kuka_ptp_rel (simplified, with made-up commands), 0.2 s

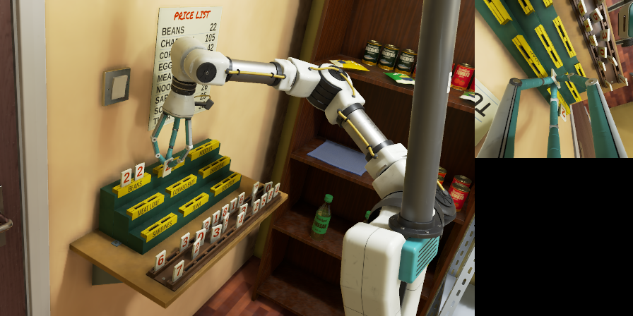R joints 129 17 -96 87 110 -90 -62, 677 21 178, 10 3 -100, -65 76 -4, 1, tips 0 -5 198, 9 6 199, -4 2 199. Torso joints 178. Base. Camera -80 733 711, 54 -72 -43, -74 -65 17

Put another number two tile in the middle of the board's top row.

PTP_REL {A1 -0.73, A2 -1.07, A3 0.06, A4 -5.38, A5 -0.35, A6 -1.62, A7 -4.10}
GRIP(7.9)
SET_torso({t1 0.9})
